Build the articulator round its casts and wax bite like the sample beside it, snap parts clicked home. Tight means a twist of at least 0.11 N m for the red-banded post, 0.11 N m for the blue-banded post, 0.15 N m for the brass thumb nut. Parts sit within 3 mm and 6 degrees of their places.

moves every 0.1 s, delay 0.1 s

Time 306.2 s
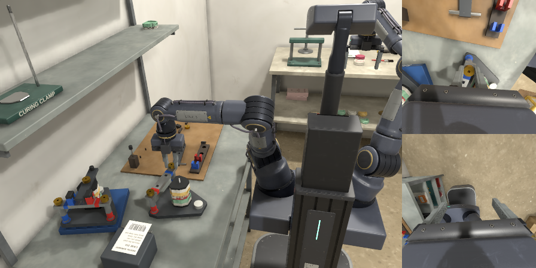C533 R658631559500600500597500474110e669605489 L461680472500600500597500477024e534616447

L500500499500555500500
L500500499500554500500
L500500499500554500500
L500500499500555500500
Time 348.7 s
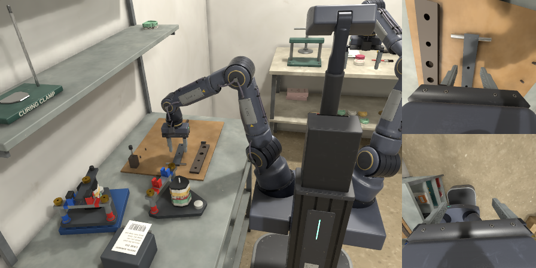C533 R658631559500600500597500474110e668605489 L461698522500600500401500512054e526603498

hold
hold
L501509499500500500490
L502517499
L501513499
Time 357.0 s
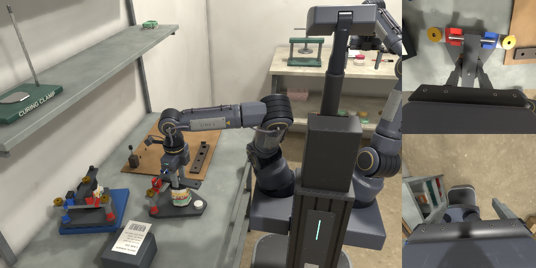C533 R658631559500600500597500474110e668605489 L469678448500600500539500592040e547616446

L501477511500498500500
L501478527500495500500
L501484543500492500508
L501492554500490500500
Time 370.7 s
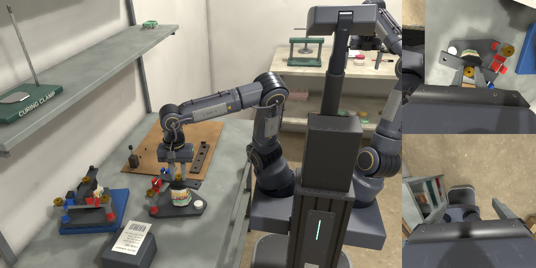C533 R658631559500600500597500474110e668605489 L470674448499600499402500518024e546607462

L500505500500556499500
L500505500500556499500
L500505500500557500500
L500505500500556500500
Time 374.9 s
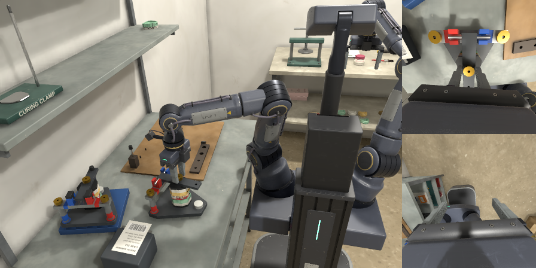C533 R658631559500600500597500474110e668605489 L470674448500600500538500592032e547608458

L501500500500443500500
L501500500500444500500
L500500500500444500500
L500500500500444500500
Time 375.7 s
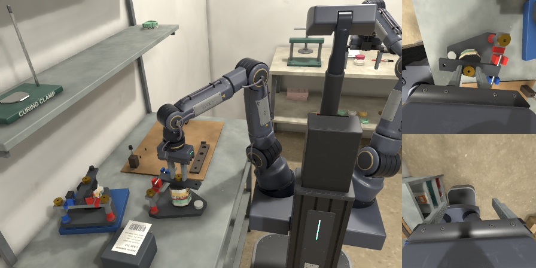C533 R658631559500600500597500474110e668605489 L470674448500600500404500527032e534601491

L500500500501444500500
L500500499500444500500
L501500500500444500500
L501499500500443500500
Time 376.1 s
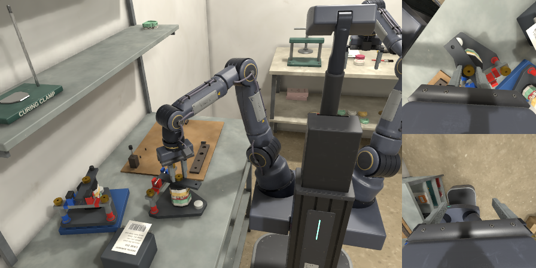C533 R658631559500600500597500474110e668605489 L469674448500600500416500446032e527603499

L501499499500443500500
L500500499500444500500
L500500500500448500500
L500500500500466500500
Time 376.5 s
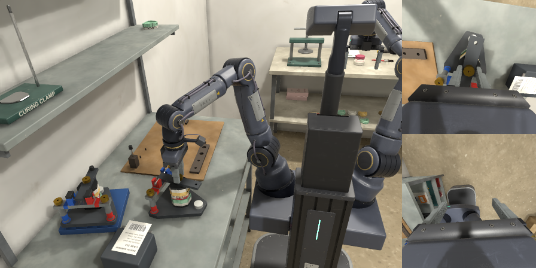C533 R658631559500600500597500474110e668605489 L470674448500600500484500401032e526603501

hold
hold
hold
L501499499500500500486
hold
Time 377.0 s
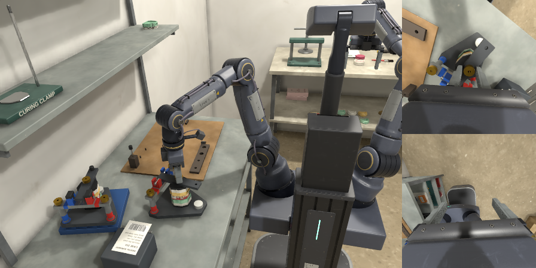C533 R658631559500600500597500474110e668605489 L470674448500600500514500401032e525603501

hold
L500500500
hold
hold
L500501500
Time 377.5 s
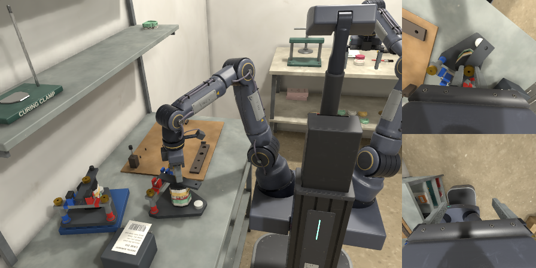C533 R658631559500600500597500474110e668605489 L470674448500600500514500401024e525603501

L500504500500500501493
L500505500500513500504
L500505500500535500500
L500505500500551500500
L500505500500556500500
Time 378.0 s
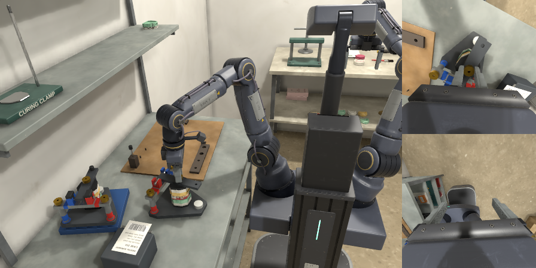C533 R658631559500600500597500474110e668605489 L470674448500600499490499400024e526603501

L500505500500557499500
L500505500500557499500
L500505500500558499500
L500505500500558500500
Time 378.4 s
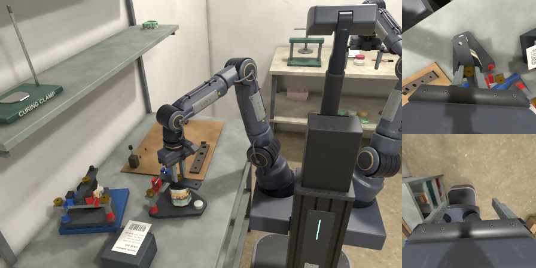C533 R658631559500600500597500474110e668605489 L470674448500600499420499439024e527603500

L500505500500557500500
L500505500500557499500
L500505500500557499500
L501505500500557499500
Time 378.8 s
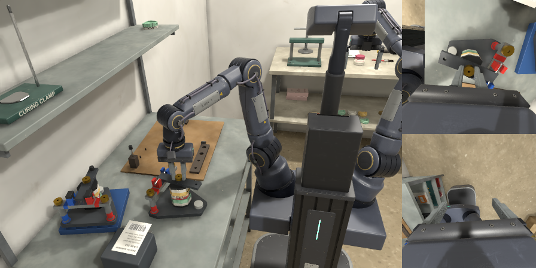C533 R658631559500600500597500474110e668605489 L470674448500600500402500520024e531602495

L501505500500558500500
L501505500500556500500
L500505500500549499500
L500505500500534499500
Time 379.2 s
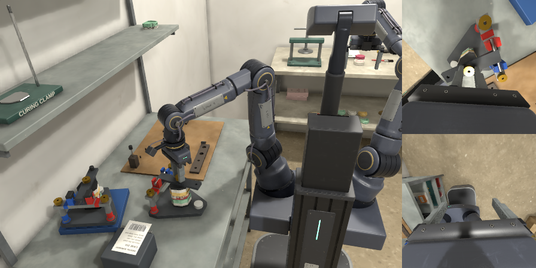C533 R658631559500600500597500474110e668605489 L470674448499600500450500586024e539601481

L501505500500523499500
L501505500500520500500
L501505500500519499500
L500505500500519499500
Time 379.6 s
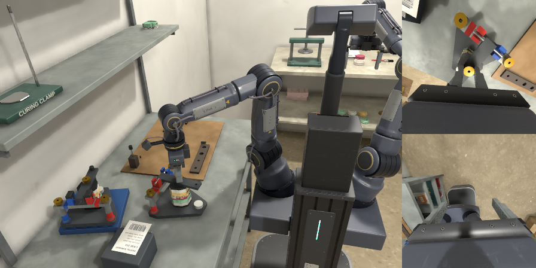C533 R658631559500600500597500474110e668605489 L470674448499600500488500599024e543603473

L501505500500528499500
L501505500500543500500
L501505500500554500500
L500505500500556499500
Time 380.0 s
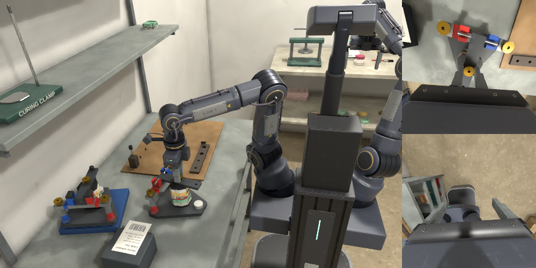C533 R658631559500600500597500474110e668605489 L470674448499600500532501595024e546606465

L500505499500548499500
L500505499500534499500
L500505500500523500500
L500505500500520500500
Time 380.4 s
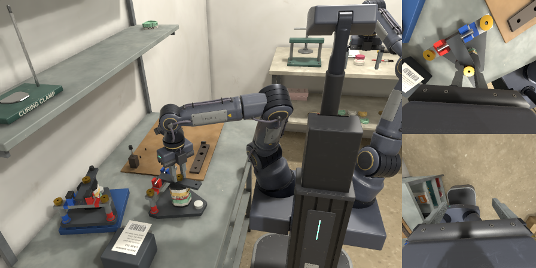C533 R658631559500600500597500474110e668605489 L470674448500600500584500554024e547612452

L500505500500519500500
L500505499500520500500
L500505500500528500500
L500505500500542500500
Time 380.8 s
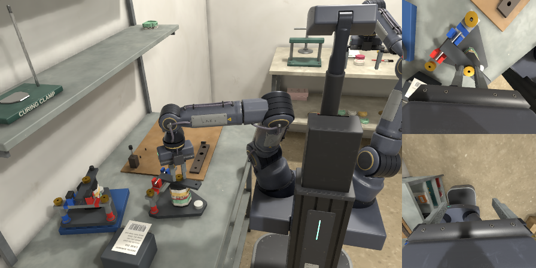C533 R658631559500600500597500474110e668605489 L470674448499600500596500527024e548615447

L500505500500553500500
L500505499500557500500
L500505499500548500500
L500505500500534500500
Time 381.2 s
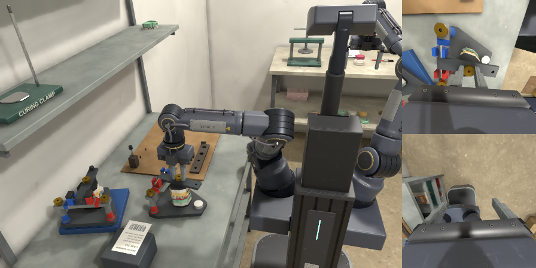C533 R658631559500600500597500474110e668605489 L470674448499600500591501458024e547623437

L500505500500523500500
L500505500500520500500
L500505500500519499500
L500505500500519499500
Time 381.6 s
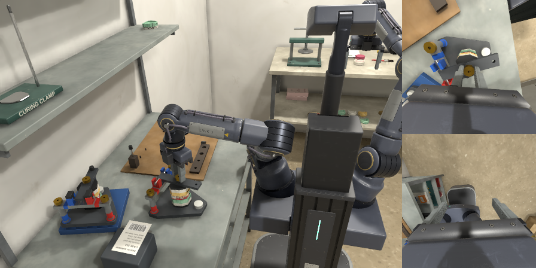C533 R658631559500600500597500474110e668605489 L470674448499600500566500425024e545629432

L500505500500528500500
L500505500500543500500
L500505500500540500500
L500505500500521500500
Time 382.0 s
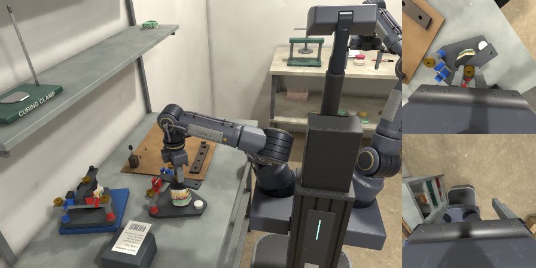C533 R658631559500600500597500474110e668605489 L470674448500600500528500404024e543634428

L500505500500506500500
hold
hold
L500503500
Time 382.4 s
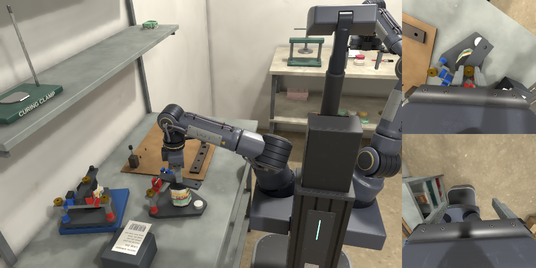C533 R658631559500600500597500474110e668605489 L470674448499600500509500400024e542636426

L500501500500500499510
L500501500500500500508
L500501500500500500500
hold
L500500500500496500500
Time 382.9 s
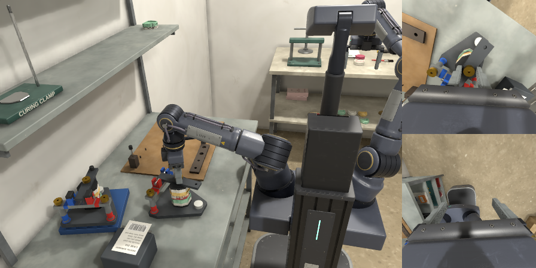C533 R658630559500600500597500474110e668605489 L470675448500600500509500400034e542636426

L500500500500476500500
L501499500500455500500
L501499500500445500500
L500500500500444500500
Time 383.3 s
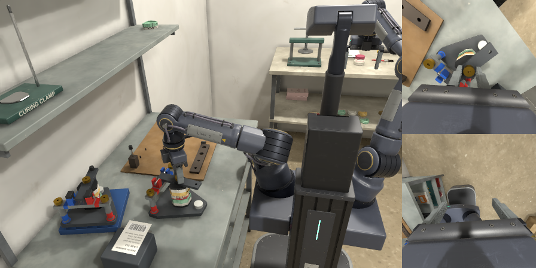C533 R658630559500600500597500474110e668605489 L470674448500600500543500410032e544632430

L500500500500443500500
L500499500500442500500
L500499500500442500500
L500499500500442500500
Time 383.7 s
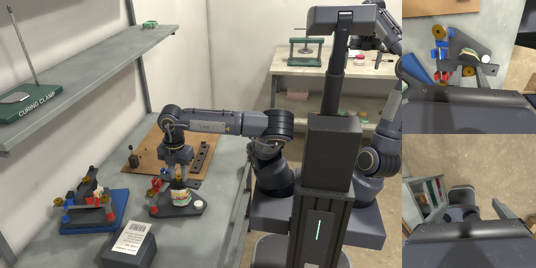C533 R658630559500600500597500474110e668605489 L470674448500600500596500472032e547621440

L500499500500442500500
L500500499500442501500
L500500500500443501500
L501500500500444500500
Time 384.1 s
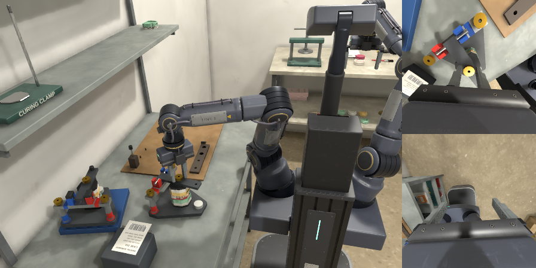C533 R658630559500600500597500474110e668605489 L470674448500600500583500556032e547611453

L500500500500442500500
L500499500500443500500
L500499500501444500500
L500500499501444500500
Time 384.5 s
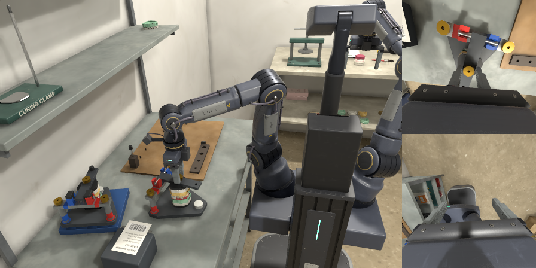C533 R658631559500600500597500474110e668605489 L470674448500600500512500599032e544604469

L501500499500443500500
L500500500500444500500
L500500500500444500500
L500499500500443500500
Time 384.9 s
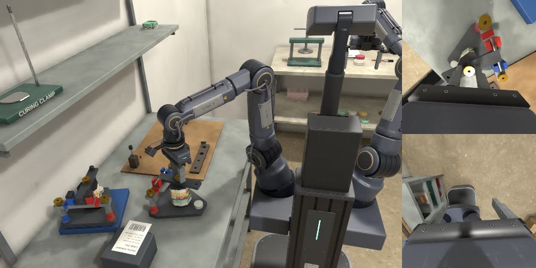C533 R658631559500600500597500474110e668605489 L470674448500600500433500575032e537601486

L501499500500442500500
L501500500500446500500
L500500499501467500500
L500500499
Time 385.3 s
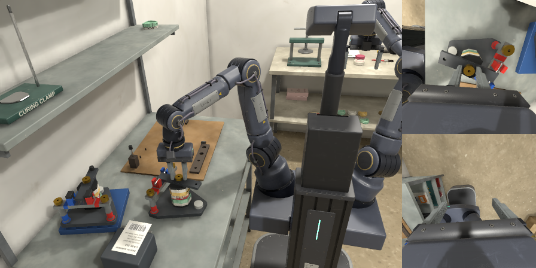C533 R658631559500600500597500474110e668605489 L470674448500600500400500501032e529602497

L500500500500499500500
hold
hold
L501500499500500500486
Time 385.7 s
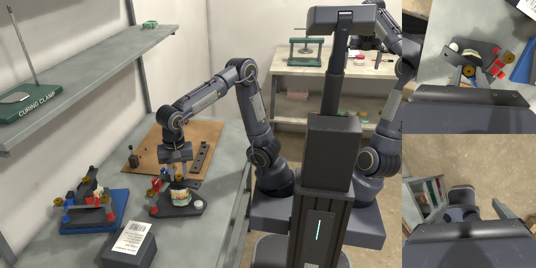C533 R658631559500600500597500474110e668605489 L470674448500600500400500490032e528603498

hold
hold
hold
hold
hold
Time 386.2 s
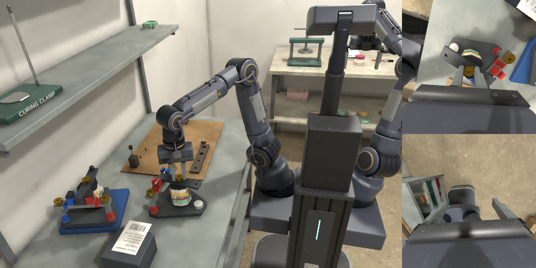C533 R658631559500600500597500474110e668605489 L470674448500600500400500490024e528602498

hold
L500502500500500500493
L500504500500504500504
L500504500500523500500
L500504500500543500500e512497484
L500504500500553500500
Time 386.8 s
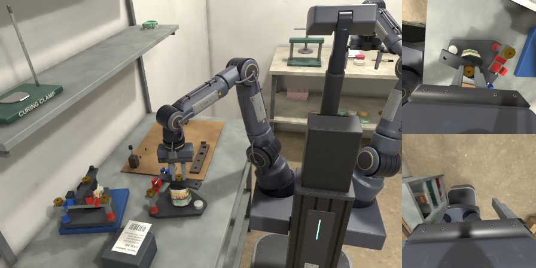C533 R658631559500600500597500474110e668605489 L470675448500600500401500513024e528602498

L500505500501556500500
L500505500501556500500
L500505500500553500500
L500505500500540500500
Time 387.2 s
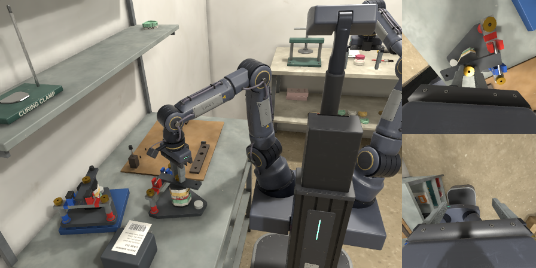C533 R658631559500600500597500474110e668605489 L470675448500600500441500581024e536601486

L500505500500527500500
L500504500500520500500
L500504500500519500500
L500505500500519500500
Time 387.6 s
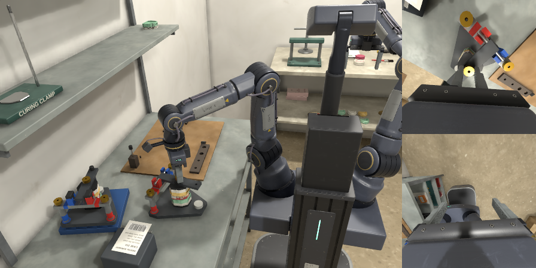C533 R658631559500600500597500474110e668605489 L470675448500600500477500597024e541602477

L500505500500521500500
L500504500500534499500
L500505500500548499500
L500505500501554500500
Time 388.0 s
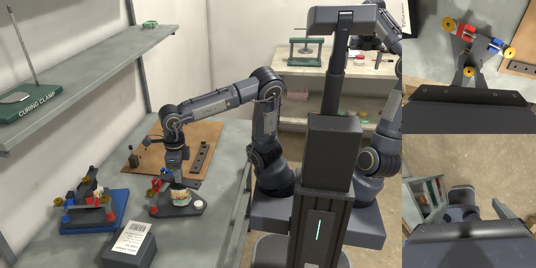C533 R658631559500600500597500474110e668605489 L470675448500600499519501598024e544604470

L500505500501553500500
L500505500500540500500
L500505500500527500500
L500505500500521500500
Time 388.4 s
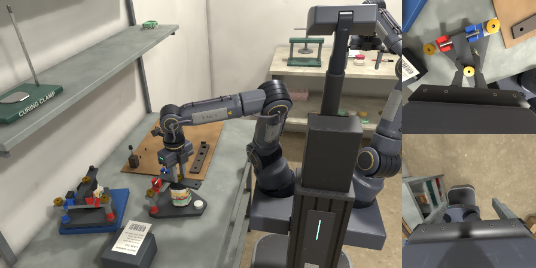C533 R658631559500600500597500474110e668605489 L470675448500600500575500566024e547609456

L500505500500519500500
L500505500500519499500
L500505500500521499500
L500505500500534500500
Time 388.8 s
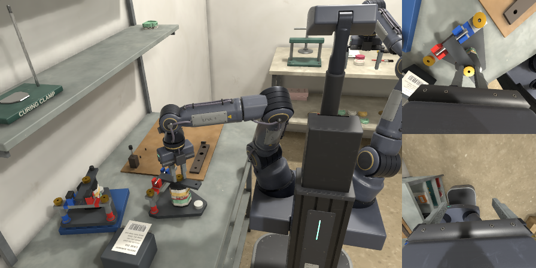C533 R658631559500600500597500474110e668605489 L470675448500600500591500542024e548612451

L500505500500548500500
L500505499500554500500
L500505499500553500500
L500505500500541500500
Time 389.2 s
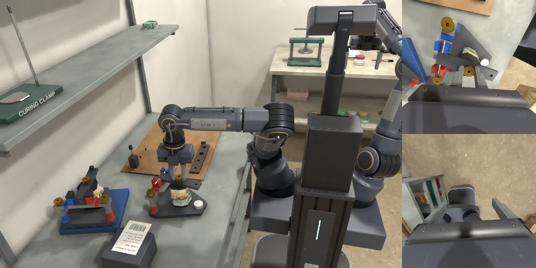C533 R658631559500600500597500474110e668605489 L470675448499600500597501475024e548619441

L500505500500527499500
L500505500500520499500
L500505500500519500500
L500505500500518500500
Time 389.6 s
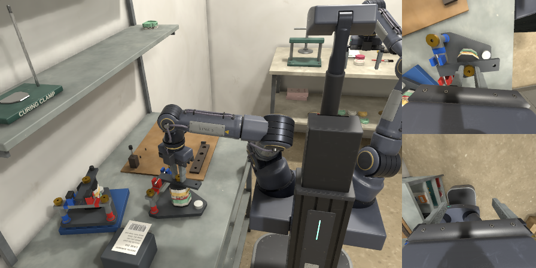C533 R658631559500600500597500474110e668605489 L470675448500600500579500439024e546625435

L500505500500521500500
L500505500500534500500
L500505500500543499500
L500505499500532499500
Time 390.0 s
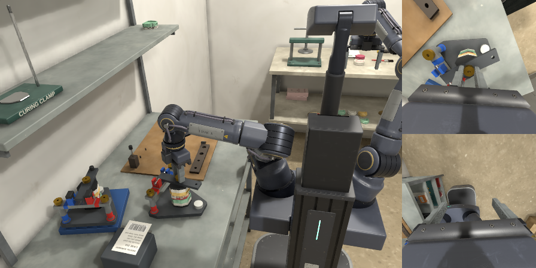C533 R658631559500600500597500474110e668605489 L470675448499600500548500412024e545630431

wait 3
L500502500
L500501500500500500510
L500500500500500500508
hold
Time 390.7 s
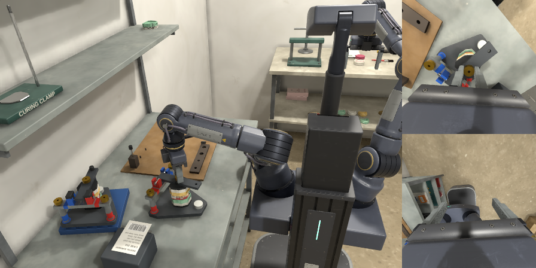C533 R658631559500600500597500474110e668605489 L470675448500600500530500405024e543633428

hold
L501500499500497500500
L501500499500477500500
L500500500500455500500
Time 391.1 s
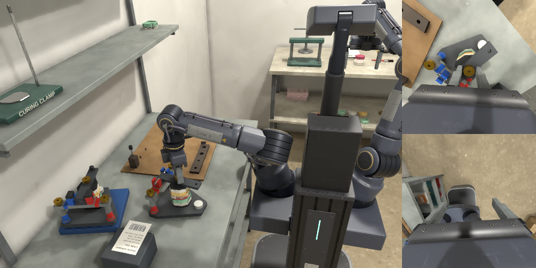C533 R658630559500600500597500474110e668605489 L470675448500600500532500405032e543633429

L500499501500445500500
L500499500500443500500
L500499500500443500500
L500499500500442500500
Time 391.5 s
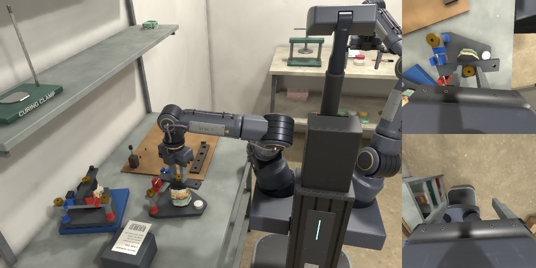C533 R658630559500600500597500474110e668605489 L470675448500600500588500452032e547623437

L500500500500444500500
L500500500500443500500
L500500500500442500500
L500499500500443500500
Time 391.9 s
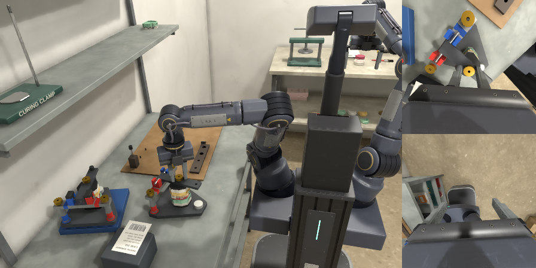C533 R658630559500600500597500474110e668605489 L470675448500600500594500535032e547613450

L500499500500442500500
L501500500500443500500
L501500499500443500500
L500500499500444500500
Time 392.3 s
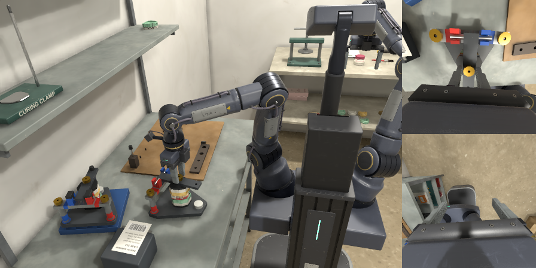C533 R658631559500600500597500474110e668605489 L470675448500600500534500594032e545605465

L500499500500444500500
L500499500500443500500
L500500500500442500500
L500500500500442500500
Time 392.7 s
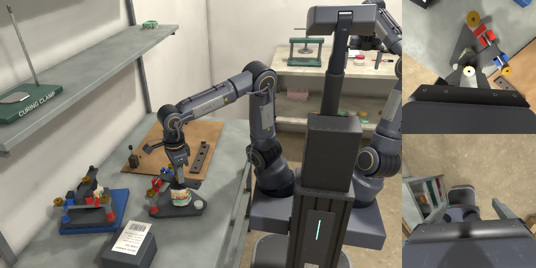C533 R658631559500600500597500474110e668605489 L470674448500600500452500588032e538602482

L501500500500443500500
L501500499500443500500
L500500499500443500500
L500500500500448501500
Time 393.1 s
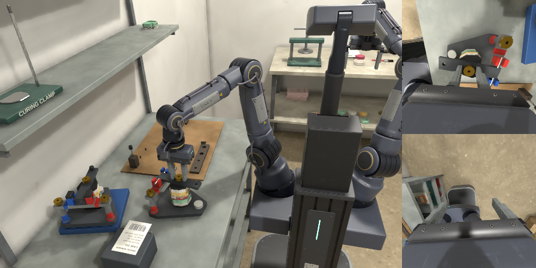C533 R658631559500600500597500474110e668605489 L470675448500600500402500520032e530602496

L501500500500467500500
L501499499500488500500
hold
hold
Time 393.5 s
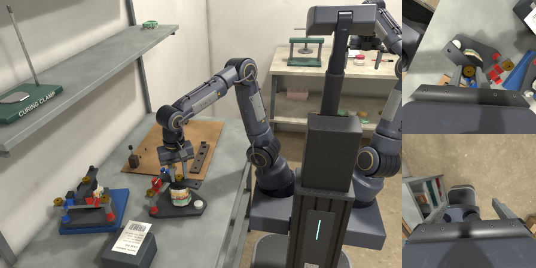C533 R658631559500600500597500474110e668605489 L470675448500600500405500470032e527603499

hold
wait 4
L501499499500500500486
hold
hold
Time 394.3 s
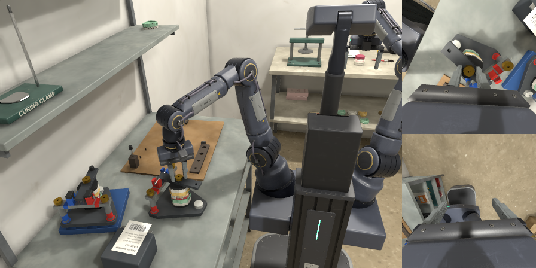C533 R658631559500600500597500474110e668605489 L470674448500600500405500470032e527603499

hold
hold
hold
L500502500
L500504500500500500493
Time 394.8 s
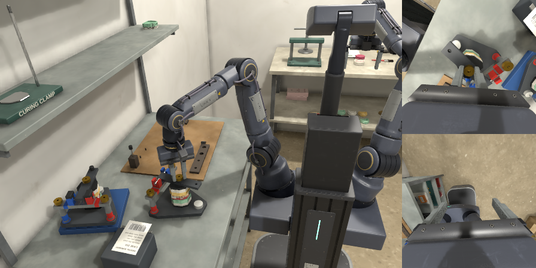C533 R658631559500600500597500474110e668605489 L470674448500600500405500470024e527603499

L500505500501513500504
L500505500500535500500
L500505500500550500500
L500505500500555500500
